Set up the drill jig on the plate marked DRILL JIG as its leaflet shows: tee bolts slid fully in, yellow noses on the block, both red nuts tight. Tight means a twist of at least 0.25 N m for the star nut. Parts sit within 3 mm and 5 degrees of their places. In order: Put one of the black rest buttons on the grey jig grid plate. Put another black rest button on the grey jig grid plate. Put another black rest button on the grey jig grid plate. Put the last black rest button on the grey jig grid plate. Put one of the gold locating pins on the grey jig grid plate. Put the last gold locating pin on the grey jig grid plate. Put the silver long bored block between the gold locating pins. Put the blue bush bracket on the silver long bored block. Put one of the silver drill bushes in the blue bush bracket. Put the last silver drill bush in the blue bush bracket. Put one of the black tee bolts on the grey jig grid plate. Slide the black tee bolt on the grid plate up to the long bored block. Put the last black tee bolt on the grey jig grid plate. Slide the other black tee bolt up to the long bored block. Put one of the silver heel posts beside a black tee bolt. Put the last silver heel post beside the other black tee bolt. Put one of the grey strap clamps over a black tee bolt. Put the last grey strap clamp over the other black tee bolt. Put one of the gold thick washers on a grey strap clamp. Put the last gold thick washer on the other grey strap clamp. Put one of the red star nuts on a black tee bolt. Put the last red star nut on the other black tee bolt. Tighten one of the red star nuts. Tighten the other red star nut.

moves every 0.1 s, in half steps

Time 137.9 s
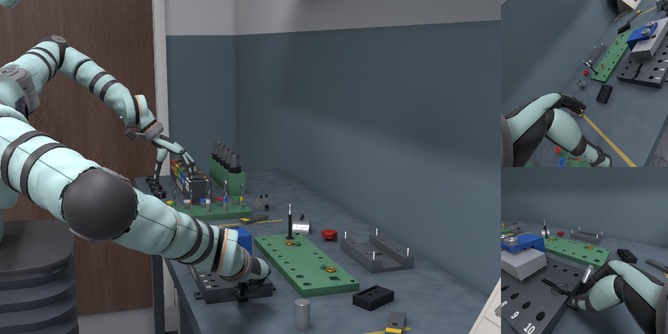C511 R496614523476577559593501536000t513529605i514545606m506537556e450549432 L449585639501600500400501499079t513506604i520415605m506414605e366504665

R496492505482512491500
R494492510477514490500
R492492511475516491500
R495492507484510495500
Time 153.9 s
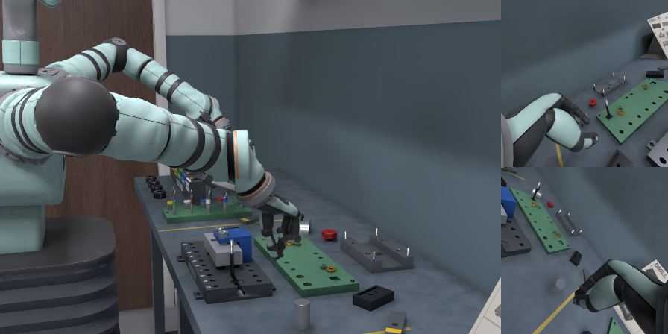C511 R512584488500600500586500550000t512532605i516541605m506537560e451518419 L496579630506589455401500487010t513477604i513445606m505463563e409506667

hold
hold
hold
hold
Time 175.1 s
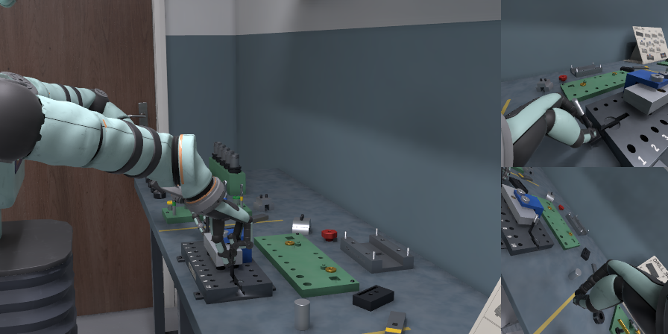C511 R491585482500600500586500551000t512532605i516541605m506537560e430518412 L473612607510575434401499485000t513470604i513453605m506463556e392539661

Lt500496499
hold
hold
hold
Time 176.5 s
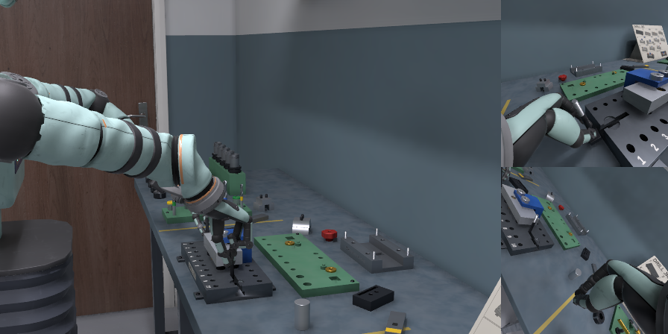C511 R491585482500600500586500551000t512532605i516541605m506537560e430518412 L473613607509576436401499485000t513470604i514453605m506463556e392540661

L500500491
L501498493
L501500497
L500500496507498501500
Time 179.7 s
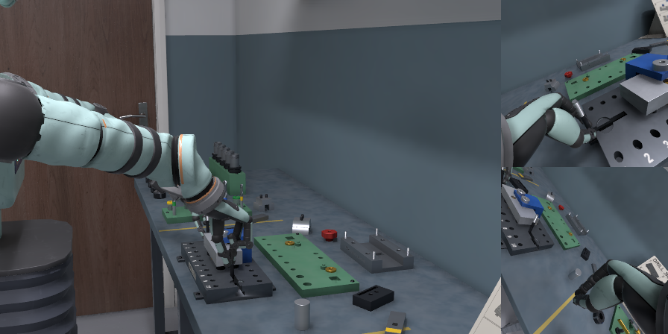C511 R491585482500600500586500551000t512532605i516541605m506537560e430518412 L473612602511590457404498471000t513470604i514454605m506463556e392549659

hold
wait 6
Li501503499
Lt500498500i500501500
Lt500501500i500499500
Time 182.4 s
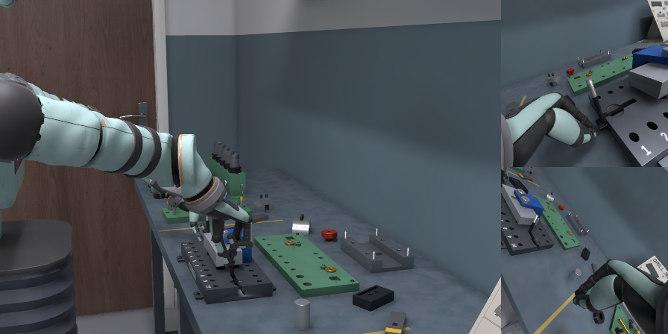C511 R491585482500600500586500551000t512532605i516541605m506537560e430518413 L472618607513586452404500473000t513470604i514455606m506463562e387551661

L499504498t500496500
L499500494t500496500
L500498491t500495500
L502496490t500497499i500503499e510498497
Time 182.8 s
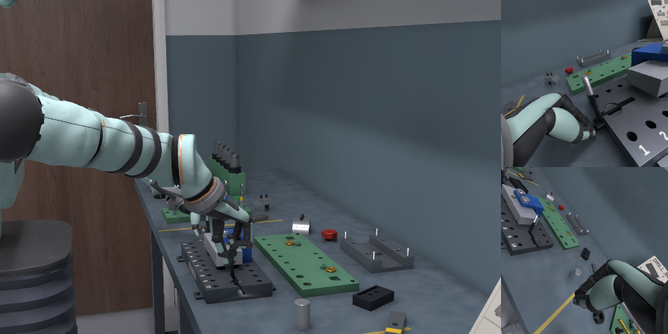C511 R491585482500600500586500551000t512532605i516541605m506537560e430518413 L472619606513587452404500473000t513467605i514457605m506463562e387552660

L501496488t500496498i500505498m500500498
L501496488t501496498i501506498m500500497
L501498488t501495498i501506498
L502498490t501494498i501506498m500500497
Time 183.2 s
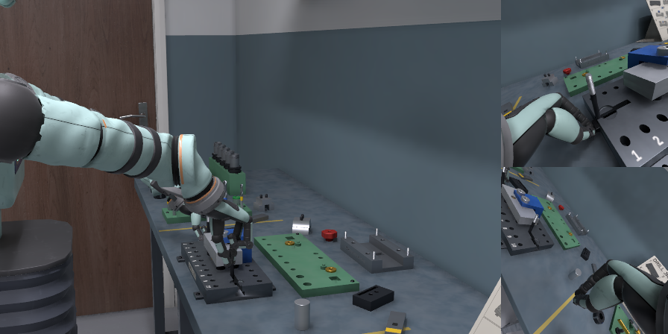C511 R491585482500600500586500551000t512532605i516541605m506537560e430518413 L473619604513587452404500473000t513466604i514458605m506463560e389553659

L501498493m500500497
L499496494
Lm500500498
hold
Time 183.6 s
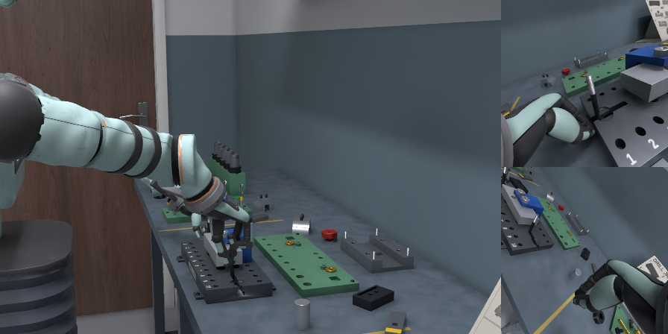C511 R491585482500600500586500551000t512532605i516541605m506537560e430518413 L473619602513587452404500473000t513466604i514458605m506463557e389553659

L497496504t501496499i501505499
L497490506
L496480505t500496499m500500501
L496474502i500503499
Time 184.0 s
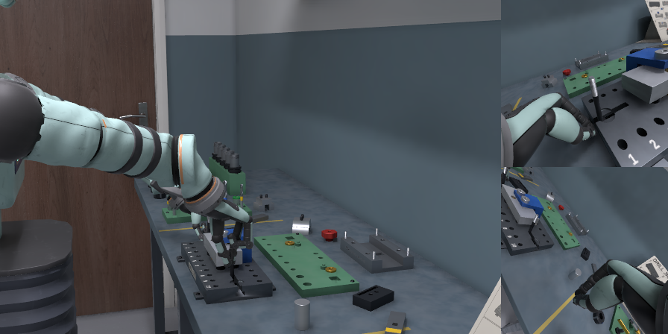C511 R491585482500600500586500551000t512532605i516541605m506537560e430518412 L473617603513587452404500473000t513467605i515459605m506463556e389552659

L498472501t500496499i500501500m500500502
L500476500
Lt501495498i501503499
Rt501504499
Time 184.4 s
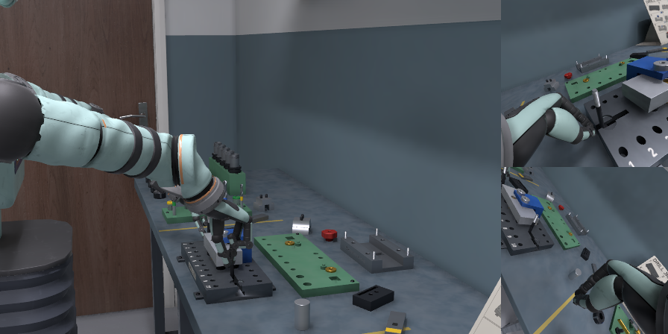C511 R491585482500600500586500551000t512532605i516541605m506537560e430518412 L473613603513587452404500473000t512467604i514458605m506463558e389549660

hold
Lm500500499
Lt500496499
Li500503499
Rt501503499
hold
Rt500503499
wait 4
L501494493
L503494485
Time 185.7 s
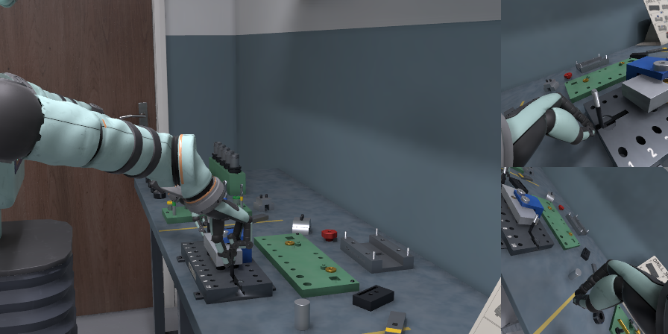C511 R491585482500600500586500551000t512532604i516541605m506537560e430518412 L473613603513587452404500473000t512466604i514457605m506463557e389549660

L503496485
L502496486
L503496480
L505498470
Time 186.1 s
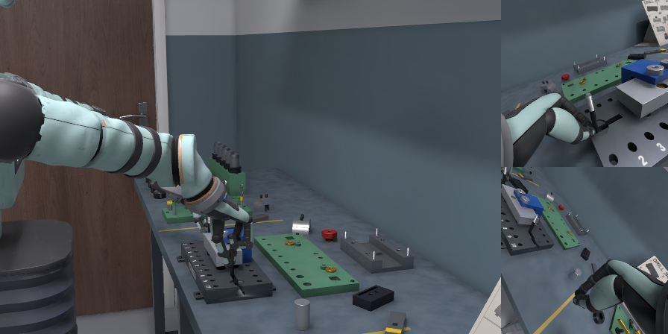C511 R491585482500600500586500551000t512532604i516541605m506537560e430518412 L474612599513587452404500473000t512466604i514457605m506463557e391551659

L507498465i501504498
L508496467
L508496467i501503499
L508496467e523510484
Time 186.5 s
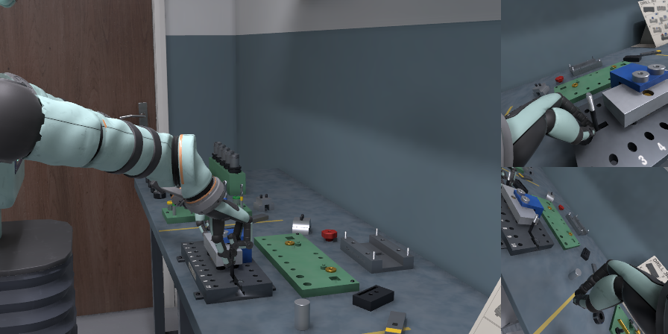C511 R491585482500600500586500551000t512532604i516541605m506537560e430518413 L476613591513587452404500473000t512466604i515457605m506463557e395555655

L504496478t500497499e517504489
L501498488e508504494
Le503502496
Li500504498
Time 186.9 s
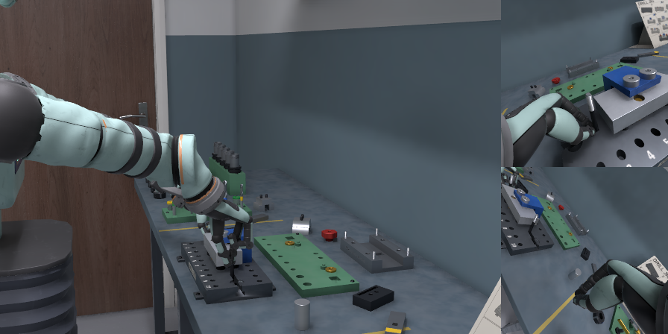C511 R491585482500600500586500551000t512532604i516541605m506537560e430518412 L477612588513587452404500473000t512466604i515457605m506463557e398555654

L495496507
L493494513
L495492512i501503499
hold
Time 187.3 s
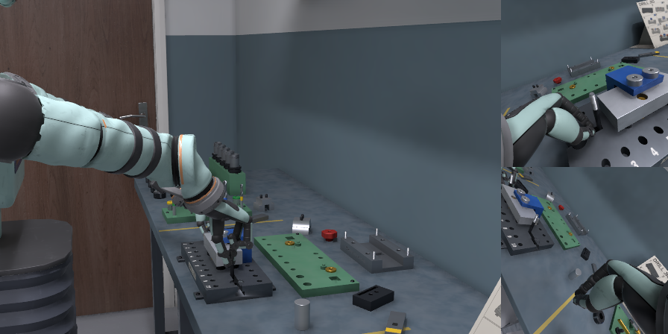C511 R491585482500600500586500551000t512532604i516541605m506537560e430518412 L477612590513587452404500473000t512466604i515457605m506463557e396554655

hold
Li500503499
L497498499
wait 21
Rt500502499
hold
Rt500503499
Ri500501499m500500499
Rt501504498
Rm500500499
Ri500500499m500500499
Ri501501500
Rt500499501i500507502m500499502
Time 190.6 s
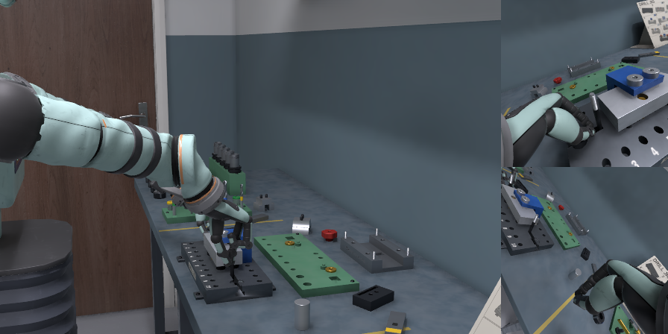C511 R491585482500600500586500551000t512532603i516540605m506537558e430518412 L477612590513587452404500473000t512466604i515457605m506463557e396554655

Rt500487503i499521504m499500515
Rt499468502i502538502m498519539
Rt500461498i505544497m499539542
Rt501469496i505531495m501548529
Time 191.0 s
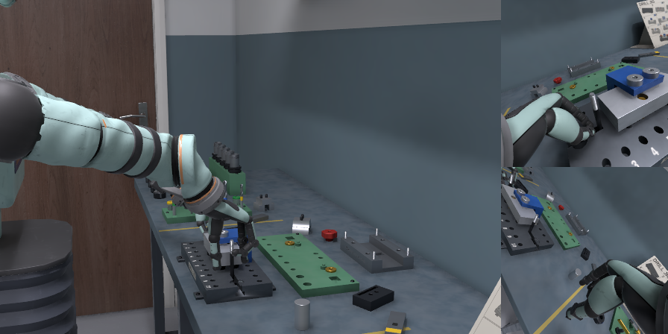C511 R491585482500600500586500551044t511506606i517573608m504551595e430518412 L477612590513587452404500473000t512466604i515457605m506463557e396554655

Rt501482496i503516496
Ri501508498m501518501
Rt500497500m500510500
Ri500503499
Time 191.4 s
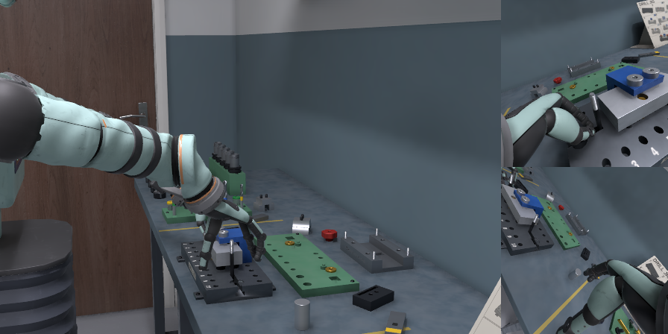C511 R491585482500600500586500551081t512488603i520589604m505587605e430518412 L477612590513587452404500473000t512466604i515457605m506463557e396554655

Rm500503500
R502498504t500504502i500493502m500496500 L498492501
R518506513t500510502i500487502m500490500 L496472505504502500500
R539516523t500514502i500487501m500489500 L491454514507504501500
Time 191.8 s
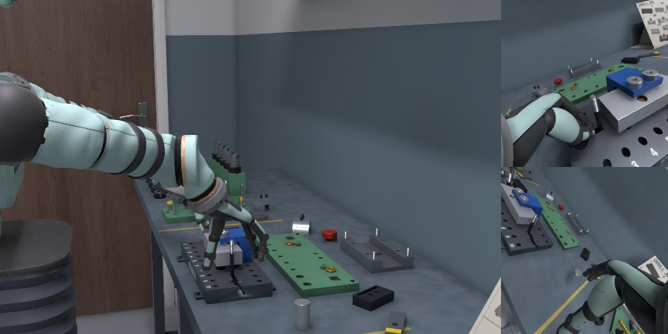C511 R493586483500600500586500551079t512492604i520583606m505585606e432520413 L476609590513587453403500474000t512466604i515457605m506463557e397552656

R560524532t500512501i500490500m500489500 L477448539513508502500
R575530540t500511500i500491500m500488500 L462450562519510506500
R581532548t500509500i500490500m500488500 L453456574523512506500
R581534548t500509500i500497500m500495500 L449460580525514505500
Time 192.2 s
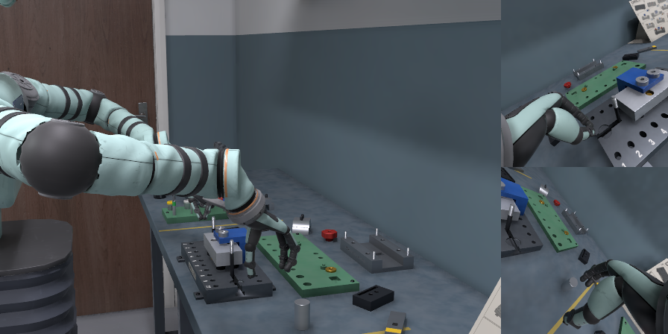C511 R509593492499600500586501551050t512507605i520570606m505570606e445532423 L469599603508593464402501481000t512466604i515457605m506463557e390538662

R570542540t500502500i500497500m500496500 L448462581525514505500t501497499
R557550531t500502500i500498500 L448462581527514504500e444428518
R532548517t500499500i500499500m500499500 L448462581527514504500
R510536506t501504499i500498499m500497499 L448462579525514505500
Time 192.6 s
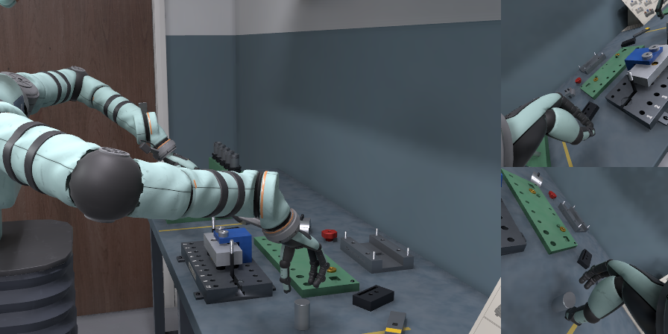C511 R522604499499600500586501551044t512510605i520567606m505567606e453542433 L458592621502599483400501491000t512466604i515457605m506463557e376523667

R500518500t500501500m500499500 L449464576524512503500
Rt500502500i500498500m500498500 L454468571522510502500
R497496499499500498500i500500501m500501500 L465476554514508502500
Ri500500501 L477484534509504500500
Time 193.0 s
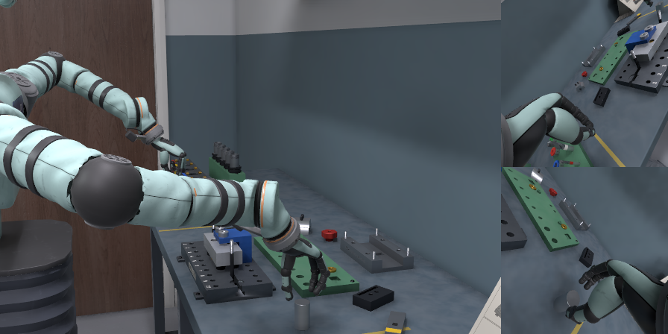C511 R522606499500600500586500551040t513512605i520565606m505565605e453544434 L449585637500600498400500499000t512466604i515457605m506463557e363514667

Ri500500499m500501500 L489492517
Ri500500499
L499498498501500502500
hold
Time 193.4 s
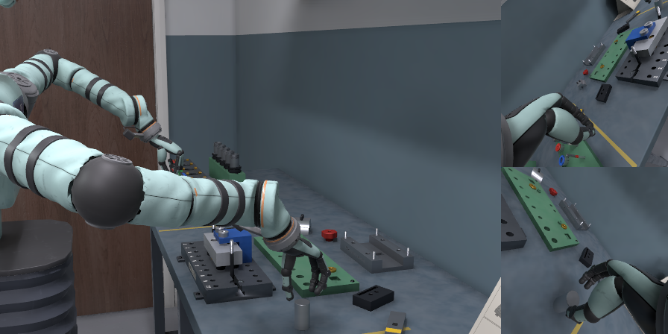C511 R522606499500600500586500551040t513513605i520565605m505566605e453544434 L447585639500600500400500499000t512466604i515457605m506463557e361513667

L497496499
L497496499
R495496498
R494500497
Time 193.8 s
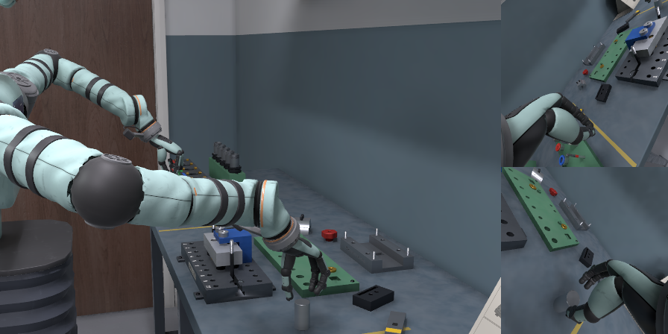C511 R522606499500600500586500551040t513513605i520566605m505566605e453544434 L447585639500600500400500499000t512466604i515457605m506463557e361513667

R495516498
R497530499
R499536498
R497532499
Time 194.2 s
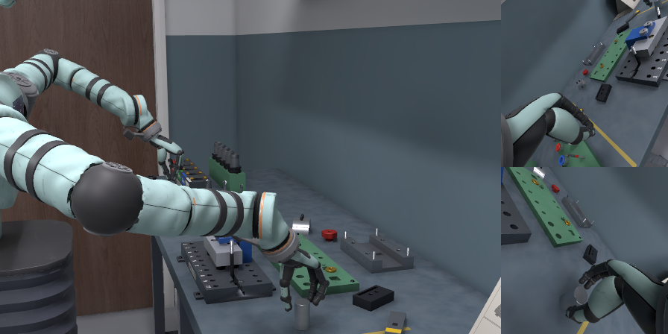C511 R521612498500600500586500551040t513513605i520566605m505566605e452547435 L447585639500600500400500499000t512466604i515457605m506463557e361513667

R497524499
R497516499
R497506499
hold
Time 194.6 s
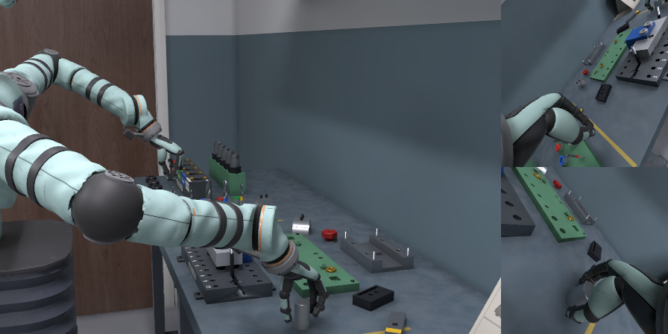C511 R521616498500600500586500551040t513513605i520566605m505566605e452550436 L447585639500600500400500499000t512466604i515457605m506463557e361513667

hold
Rt500504500i500497501m500497500
Rt500506500i500495501m500495500
Ri500495500m500495500
Rt500505500i500494500m500495500
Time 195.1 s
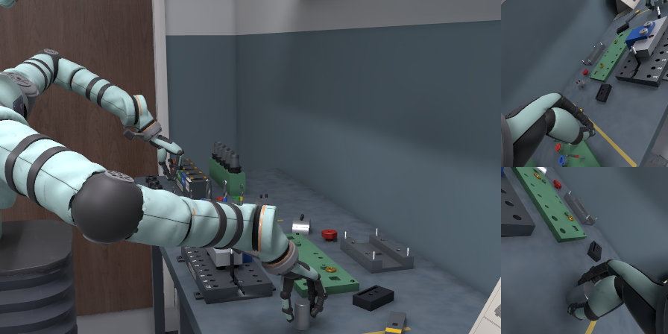C511 R521616498500600500586500551031t513518605i520561606m505561605e452550436 L447585639500600500400500499000t512466604i515457605m506463557e361513667

Rt500505500i500493500m500495500
Rt500505500i500494500m500495500
Rt500506500i500493500m500497500 Lt500498499
Rt500504499i500497499
Rt501510497i499494498m500496498
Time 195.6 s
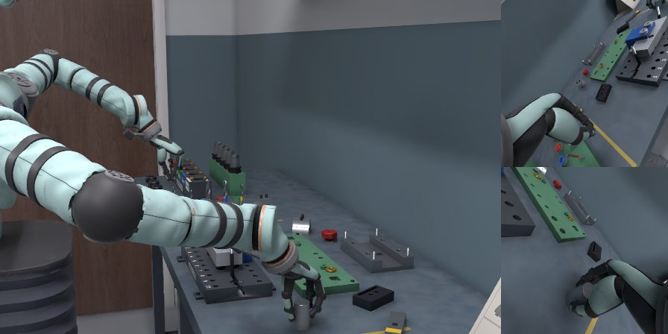C511 R521616498500600500586500551023t513521605i521555606m505558606e452550436 L447585639500600500400500499000t512466604i515457605m506463557e361513667

Rt501517495i498492497m500492497
Rt502519494i498490497m500491497
Rt502520494i498489497m500491497
R499494498m500490497
R499476498t502520493
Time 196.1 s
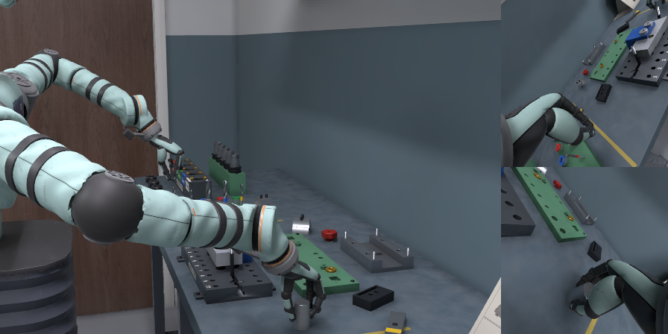C511 R521616498500600500586500551020t513523605i520555606m505557605e452550436 L447585639500600500400500499000t512466604i515457605m506463557e361513667

R498454501t502521493m500490496
R492430506
R483416515i499489496
R463434542e507468501
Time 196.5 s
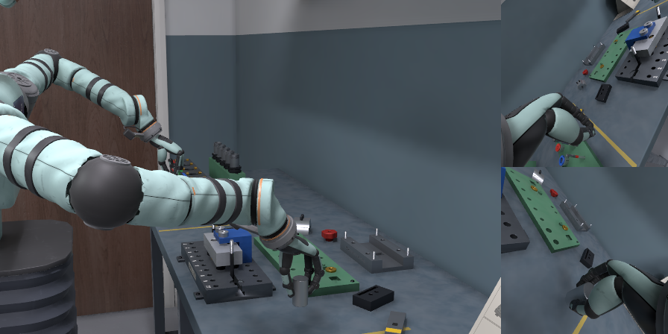C511 R520603500500600500586500551020t513523605i520555606m506557605e452543433 L448585639500600500400500499000t512466604i515457605m506463557e361513667

R444464565e511488512
R434484577e513508520
R431494581e517516529
R431496581e519520537
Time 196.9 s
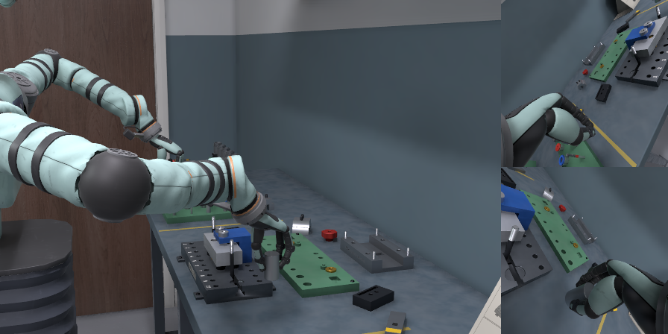C511 R507599516500600500586500551020t513523605i521554605m506557605e455543437 L447585639500600500400500499000t512466604i515457605m506463557e361513667

R434500577e519522542
R439510570e519526544 Lt500497499
R447524559
R467534535
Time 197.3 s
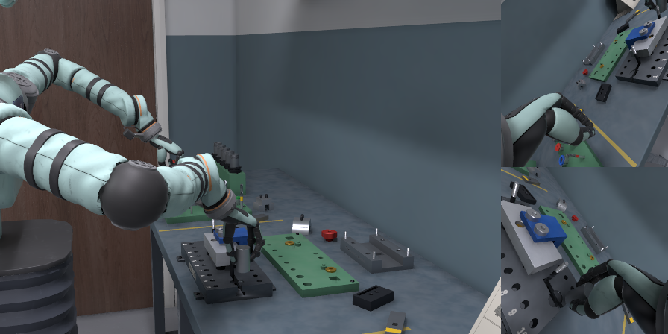C511 R494603532500600500586500550020t513523605i521554605m506557605e459549447 L447585639500600500400500499000t512466604i515457605m506463557e361513667

R488532511 Lt501497499
R496518497
R498504496
R499496498502500499500
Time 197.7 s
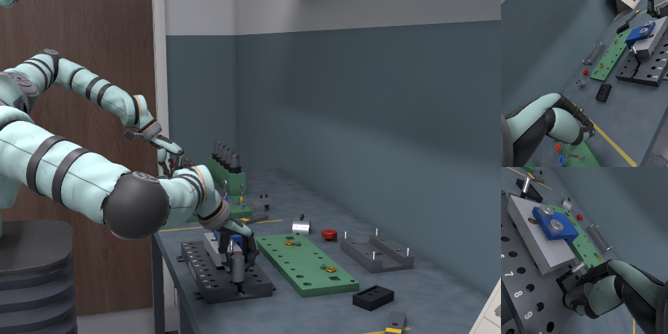C511 R492608533500600500586500551020t513523605i521554605m506557605e458553448 L447585639500600500400500499000t512466604i515457605m506463557e361513667

R497496499
hold
hold
R497496499497500499500
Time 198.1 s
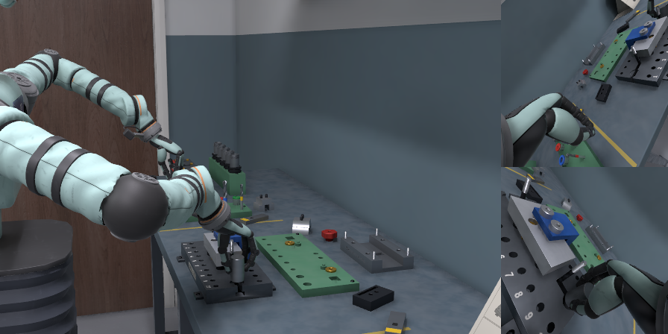C511 R492608534500600500586500551020t513523605i521554605m506557605e458553448 L447585639500600500400500499000t512466604i515457605m506463557e361513667

R495498498496500497500
hold
hold
hold
R499498498
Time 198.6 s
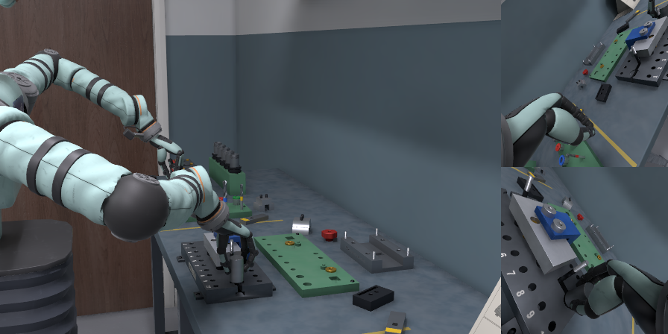C511 R492608533501600499586500551020t513523605i521554605m506557605e458553449 L447585639500600500400500499000t512466604i515457605m506463557e361513667

R499502498498500501500
R497506499
R497506499
R498504496
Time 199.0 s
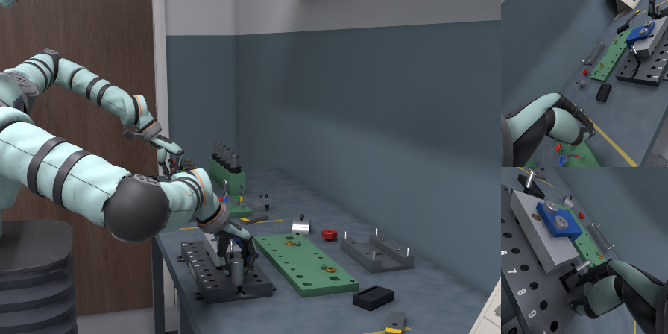C511 R492610534501600498586500551020t513523605i521554605m506557605e458554449 L447585639500600500400500499000t512466604i515457605m506463557e361513667

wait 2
R497498499
hold
Rt502511497i499495499m499495498
Rt501500500i500501500m500499500
Rt500499500m500501500
